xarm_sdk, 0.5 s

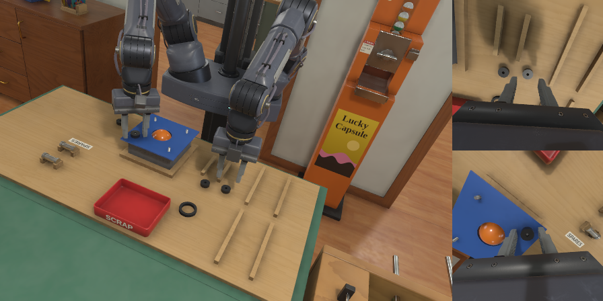R 562 -163 91, 0 0 -100, 54 -84 0, 40. L 614 110 74, 0 0 -100, 2 100 0, 40. Base. Camera 1283 116 634, -81 -3 -59, -17 97 18
right.set_servo_cartesian([562.0, -162.8, 90.7, 179.9, -0.2, 32.4])
right.set_gripper_position(310)
left.set_servo_cartesian([614.3, 110.2, 74.2, 180.0, -0.2, 178.8])
left.set_gripper_position(309)
base.move(0.0, 0.0, 0.0)

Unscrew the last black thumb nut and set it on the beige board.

right.set_servo_cartesian([562.0, -162.7, 90.4, 179.9, -0.2, 32.4])
right.set_gripper_position(1)
left.set_servo_cartesian([614.1, 110.4, 74.5, 180.0, -0.2, 178.8])
